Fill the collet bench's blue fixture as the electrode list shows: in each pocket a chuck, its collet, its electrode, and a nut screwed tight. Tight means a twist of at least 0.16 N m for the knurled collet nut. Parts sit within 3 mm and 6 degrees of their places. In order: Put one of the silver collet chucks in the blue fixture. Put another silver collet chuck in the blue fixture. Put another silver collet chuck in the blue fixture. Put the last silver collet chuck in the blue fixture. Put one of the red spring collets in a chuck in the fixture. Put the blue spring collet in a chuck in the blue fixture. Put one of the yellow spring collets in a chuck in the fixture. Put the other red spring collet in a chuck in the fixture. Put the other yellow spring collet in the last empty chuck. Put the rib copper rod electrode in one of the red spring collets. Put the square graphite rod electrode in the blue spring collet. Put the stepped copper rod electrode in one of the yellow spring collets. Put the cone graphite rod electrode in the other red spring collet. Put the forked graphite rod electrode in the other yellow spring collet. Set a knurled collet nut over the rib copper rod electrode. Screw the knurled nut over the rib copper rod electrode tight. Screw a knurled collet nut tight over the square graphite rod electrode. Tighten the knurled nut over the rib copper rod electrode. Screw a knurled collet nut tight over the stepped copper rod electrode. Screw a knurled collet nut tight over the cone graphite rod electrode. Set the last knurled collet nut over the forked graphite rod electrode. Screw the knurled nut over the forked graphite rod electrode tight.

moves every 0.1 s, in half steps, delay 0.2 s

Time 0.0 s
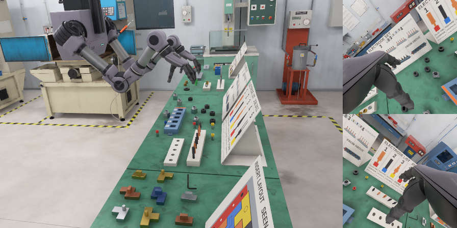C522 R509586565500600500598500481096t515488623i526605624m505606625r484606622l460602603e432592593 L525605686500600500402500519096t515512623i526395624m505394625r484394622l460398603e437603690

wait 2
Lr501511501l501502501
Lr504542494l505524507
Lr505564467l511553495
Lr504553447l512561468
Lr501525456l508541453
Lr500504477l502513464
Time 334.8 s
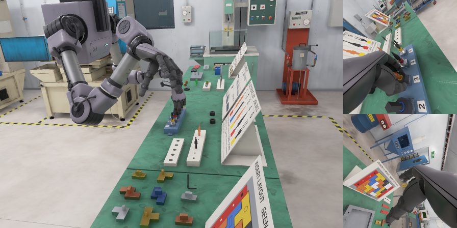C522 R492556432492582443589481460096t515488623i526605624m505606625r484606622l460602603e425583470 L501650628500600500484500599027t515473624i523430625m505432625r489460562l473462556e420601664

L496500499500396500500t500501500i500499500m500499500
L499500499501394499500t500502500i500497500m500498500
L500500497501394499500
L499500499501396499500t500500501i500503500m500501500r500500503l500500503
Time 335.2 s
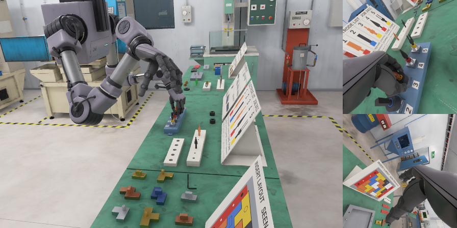C522 R491556432492582443590481460096t515488623i526605624m505606625r484606622l460602603e424583470 L500650628499600500426499568030t515474624i523428626m505430625r489460563l473462556e404603656

L499500499501412499500t500497501i499506500m500505500
L501498499501440499500r500500503
L500498500501488499500t500495500i500501500m500505500
L499500501501534499500t501496499i500503499m500501499
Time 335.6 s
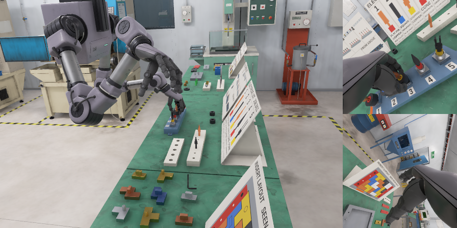C522 R491556432492582443589481460096t515488623i526605624m505606625r484606622l460602603e425583470 L500650628499600499401499512028t515474625i522431626m505432626r489460566l473462559e396604633

L500502503501572499500t502489497i499506498m500503498r500500498l500500499
L501502501500596500500t502484495i499511497m500506497r500500497l500500497
L501500501499604501500t501483495m500507498
L499500501499606501500i499511497r500500497
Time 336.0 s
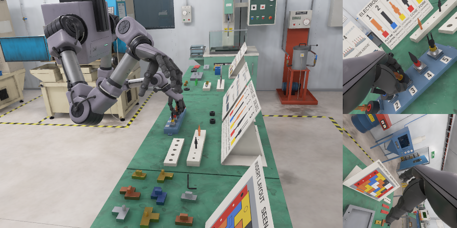C522 R491556432492582443590481460096t515488623i526605624m505606625r484606622l460602603e425583470 L500650628500600501416500554025t515472624i522431625m505433625r489460564l473462558e401604650

L499500501499608501500r500500497l500500498
L499498501499598501500t501488497i499509498m500505498r500500498
L500498503499564501500t501496499i500503499m500502499r500500501l500500499
L499500501499514501500t501500500i500499500m500499500r500500502l500500501
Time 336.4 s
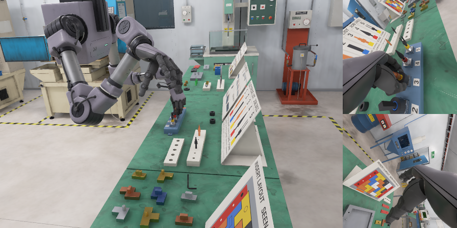C522 R492556432492582443589481460096t515488623i526605624m505606625r484606622l460602603e425583470 L501650628501600501477499597025t514472624i522431625m505433625r489460561l473462555e418601664

L497500500499460501500t500501500
L497500500500416500500i500499500m500499500
L496500499500396500500t500501500i500499500m500499500
L497500497500394500500t501503500i500497500m500498500
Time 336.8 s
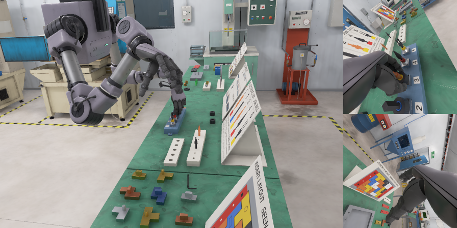C522 R492556432492582443590481460096t515488623i526605624m505606625r484606622l460602603e425583470 L500650628500600500457500590029t514474624i523429625m505431625r489460563l473462556e413601663

L500500497500396500500t501504500i500496500m500497500
L501500499501396499500t500498500i500502500m500501500r500500503l500500503
L500498497501412499500t500495500i499505500m500505500
L500498497501436499500m500505500
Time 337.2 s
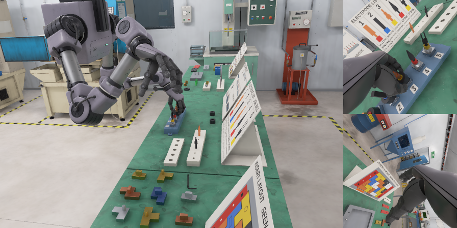C522 R491556432492582443590481460096t515488623i526605624m505606625r484606622l460602603e425583470 L500650628499600499406499535034t515476624i523426626m505429625r489460563l473462557e398604643

L500498500503464497500t501500500i499506500m500505500
Lt501496499i500502499m500501499
Lt501489497i500504498m500504498r500500498l500500499
Lt502482495i499507498m500506497r500500497l500500497
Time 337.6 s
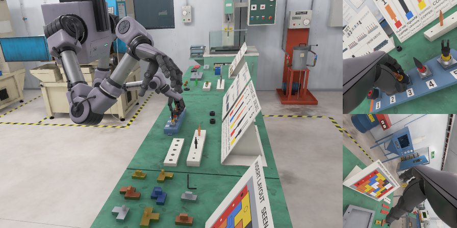C522 R491556432492582443589481460096t515488623i526605624m505606625r484606622l460602603e425583470 L500650628500600500400500505027t515474625i522431626m505433626r489460566l473462559e395604630

L500500500t502482495i499508498m500507497
Lr500500497
L503500500500512500500i499509498r500500497l500500498
L501500501500534500500m500507498l500500498
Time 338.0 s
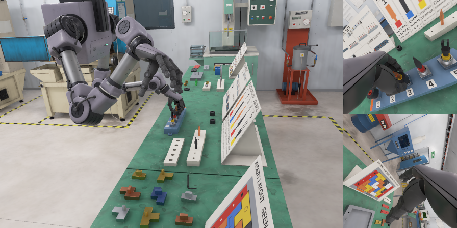C522 R491556432492582443590481460096t515488623i526605624m505606625r484606622l460602603e425583470 L500650628500600500400500505025t515472624i522431625m505433625r489460563l473462556e395604630

L501500501500560500500r500500497l500500498
L500500503499586501500l500499498
L501500501499602501500
L500500503500608500500r500499498l500499498
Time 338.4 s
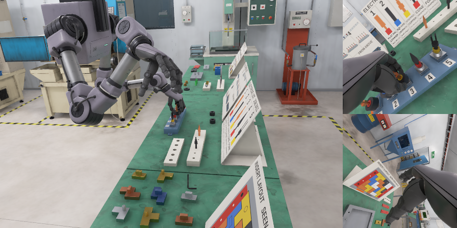C522 R491556432492582443590481460096t515488623i526605624m505606625r484606622l460602603e425583470 L500650628500600500411500545025t515472624i522431625m505433625r489460559l473462554e399604646

L500500500499606501500
L499500501499606501500
L500500503499584501500t501492498i500504499m500503499
L499500501499542501500t501500500i500501500m500501500r500501501l500500501
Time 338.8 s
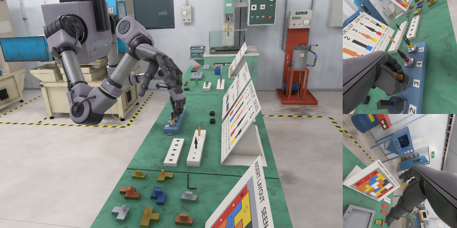C522 R492556432492582443589481460096t515488623i526605624m505606625r484606622l460602603e425583470 L501650628501600501469499595025t515472624i522431625m505433625r488459557l473461552e416601663

L497500500500486503500t500501500i500499500m500499500
L497502500500436503500t500501500
L497502500500406500500t500501500i500499500m500499500
L496500499499394499500i500499500m500499500
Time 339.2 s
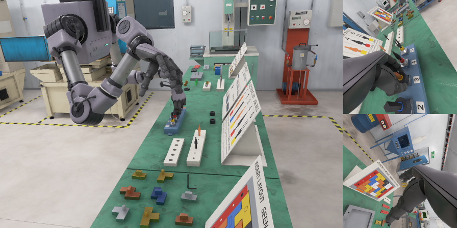C522 R492556432492582443589481460096t515488623i526605624m505606625r484606622l460602603e425583470 L501650628499600501466499594028t515474624i523429625m505432625r489460558l473461553e416601663

L497500497499392499500t500503500i500497500m500497500
L500500497501392499500i500497500m500497499
L501498499501402499500t500497500i500504500m500501500r500500508l500502506
L500498497501424499500t500495500m500500501
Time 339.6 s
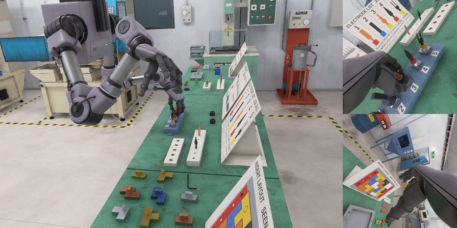C522 R491556432492582443590481460096t515488623i526605624m505606625r484606622l460602603e425583470 L500650628499600499410499543033t515476624i523427625m505429625r489460558l473461553e399604646

Lm500499500
L500500500501512499500t500499500i500501500m500501500
L501500501501556499500t501494498i500504499m500504498r500500499
L501500504503586500500t502487496i499507498m500508498r500500497l500500498
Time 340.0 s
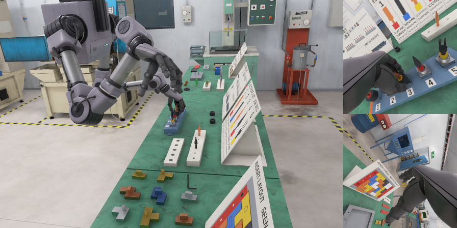C522 R491556432492582443590481460096t515488623i526605624m505606625r484606622l460602603e425583470 L500650627500600499401500517029t515474625i522430626m505429625r489460566l473463559e396604635

L501500501500600500500t501483495i499509498m500508498
L501498501499604501500r500500497l500500497
L503498503499606501500r500500497
L503498503499608501500l500500498
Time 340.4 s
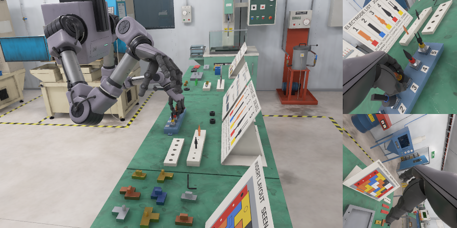C522 R491556432492582443589481460096t515488623i526605624m505606625r484606622l460602603e425583470 L500650628500600501435499576025t516471624i522431625m505431625r489460563l473463557e406602657

L501498501497584500500t500492498i500504499m500504499r500500499l500500499
L501498501t500501500i500501500m500501500r500500502l500500501
L499500501499486501500i500499500m500499500
L500500500501436501500t500501500
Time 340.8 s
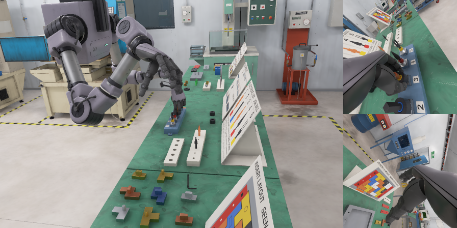C522 R492556432492582443589481460096t515488623i526605624m505606625r484606622l460602603e425583470 L500650628501600500486500599026t516472624i522431626m505431625r489460561l473463555e420601664

L499500499501406501500i500499500m500499500
L499500499500394500500t500501500i500499500m500499500
L499500499499394499500t500503500i500498500m500497500
L499500499500394497500t500502500
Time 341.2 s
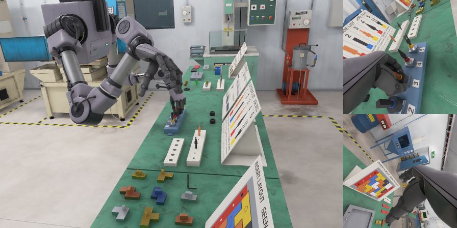C522 R491556432492582443590481460096t515488623i526605624m505606625r484606622l460602603e425583470 L500650628499600500433499574030t516474624i523429626m505429625r489460563l473463557e407602658

L499500499501404499500t499497501i499505500m500504500r500500503l500500503
L500498497501424499500t499496500
Li499506500m500505500
L500500500503512500500i500503499m500501499
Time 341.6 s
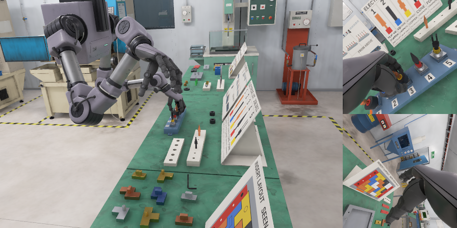C522 R491556432492582443589481460096t515488623i526605624m505606625r484606622l460602603e424583470 L500650628500600499401500515028t515474625i522430626m505430626r489460565l473463559e396604635

L499502501503556500500t501491498i500505499m500503499r500500499l500500499
L500500503501586499500t502485496i499508498m500506498r500500497l500500497
L500500503500602500500t502481495i499510498m500508498
L500500503499606501500i499510497m500508497r500500497
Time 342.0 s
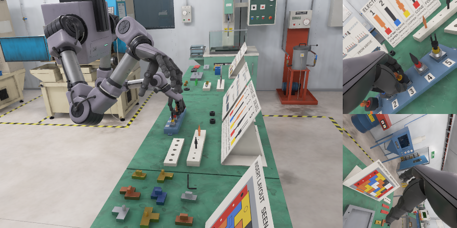C522 R491556432492582443590481460096t515488623i526605624m505606625r484606622l460602603e425583470 L500650628500600501411500546026t515472624i522431626m505431625r489460565l473463559e399604646

L503500503499608501500t501483495r500500497l500500498
L501500501499606501500l500500498
L501498501499584501500r500500497l500500498
L501498501499542501500r500499497l500500498
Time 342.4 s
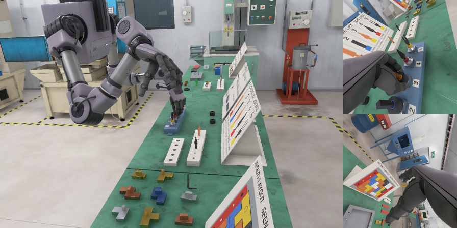C522 R491556432492582443589481460096t515488623i526605624m505606625r484606622l460602603e425583470 L500650628500600501470499595025t516471624i522432625m505432625r489460561l473463556e416601663

hold
Lt500483495r500499497l500499498
hold
Lt500492498i500505499m500504499r500500499l500500499
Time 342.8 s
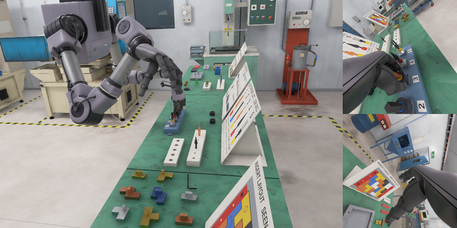C522 R491556432492582443590481460096t515488623i526605624m505606625r484606622l460602603e425583470 L500650628500600500488500599025t516471624i522431625m505431625r488459558l473463554e421601663

L501500501500498500500t501500500i500500501m500501500r500500502l500501501
L500500500500474500500t501501500i500499500m500499500
L499500501500434500500
L497500500500404500500t500501500i500499499m500499500
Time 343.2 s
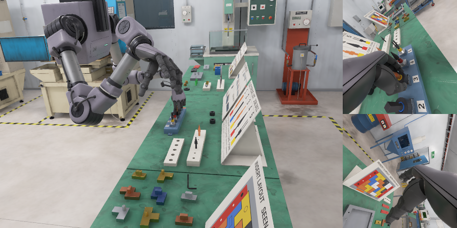C522 R492556432492582443589481460096t515488623i526605624m505606625r484606622l460602603e425583470 L501650628500600501480499598028t516473625i523430626m505430625r488459558l473463553e419601663

L499500499501396499500m500499500
L500500497500394497500t500504500i500497500m500496500
L500500497500394497500t500503500m500497500
L499500499501406499500t499496500i500504500m500504500r500501507l500500506
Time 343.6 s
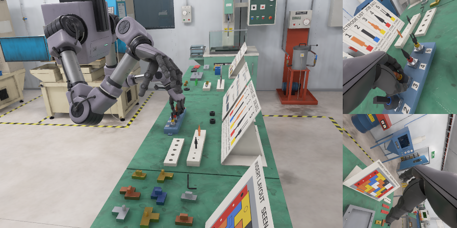C522 R491556432492582443590481460096t515488623i526605624m505606625r484606622l460602603e425583470 L500650628499600500419499559031t516474624i523428625m505429625r488459559l473463554e402603652

L500498497501426499500t499495500m500505500
Li499506500m500505500r500501506
L500500500503510500500t500500499i500501500m500505500
L500502503503556500500t501493498i500503499m500503499l500499500
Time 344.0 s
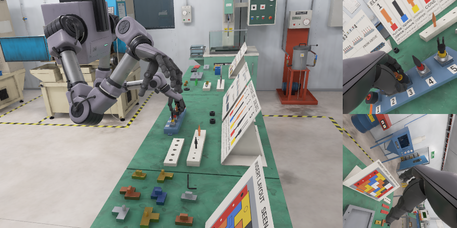C522 R491556432492582443590481460096t515488623i526605624m505606625r484606622l460602603e425583470 L500650627500600499401500511028t515474625i522431626m505431626r489460565l473463559e396604633

L500502503500586500500t501486496i500506498m500506497r500500497l500500498
L500500503500602500500t501480495i499509498m500507497
L500498500500606500500l500500497
L500500500499606501500t501484496i499510498r500500497
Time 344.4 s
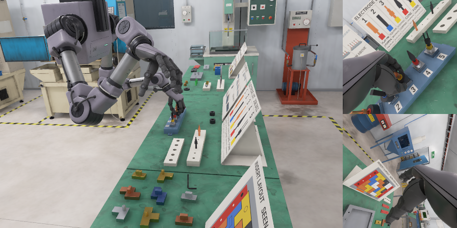C522 R491556432492582443590481460096t515488623i526605624m505606625r484606622l460602603e425583470 L500651628500600501422499562025t515472624i522431625m505433625r489460564l473463558e403603653

L501500501497608503500l500500498
L501498501499584501500t501492498i500505499m500504499r500500499
L500498500499538501500t501500500i500501500m500501500r500500502l500500501
L497500500499486501500t500501500i500499500m500499500
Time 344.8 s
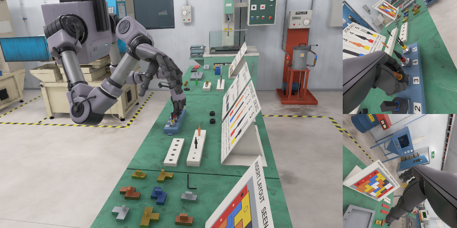C522 R492556432492582443589481460096t515488623i526605624m505606625r484606622l460602603e425583470 L501650628501600501482499598025t515471624i523430626m505432625r489460561l473463556e419601663

L497500500499436501500
L496500499500406500500t500500499i500499500m500499500
L497500497500396500500t500501500i500499500m500499500
L500500497499394499500t500504500i500496500m500497500
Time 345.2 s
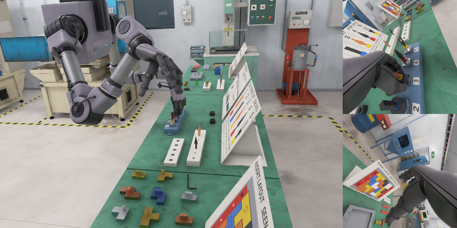C522 R491556432492582443590481460096t515488623i526605624m505606625r484606622l460602603e425583470 L500650628499600500448499586029t515473624i523429626m505430626r489460563l473462557e411601662

L501500499501394499500m500497499
L499500499501402499500t500501500i499506500m500504500r500500503l500500502
L499498496503422497500i499507499m500505500
Lt501500500l500500502
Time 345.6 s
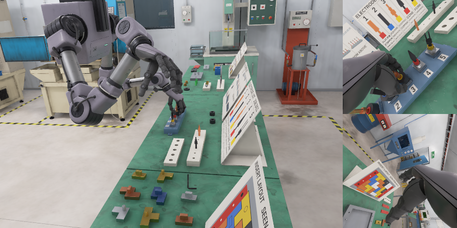C522 R491556432492582443590481460096t515488623i526605624m505606625r484606622l460602603e425583470 L500651628499600499404499527034t515477624i523426626m505428625r489460564l473463557e397604640

L500500500503512500500t500501500m500505500
L500500503501556501500t500497500i500502500m500502500
L500500503500586500500t500490498i500506499m500504498r500500498l500500498
L499502501500602500500t501484496i499509498m500506497r500500497
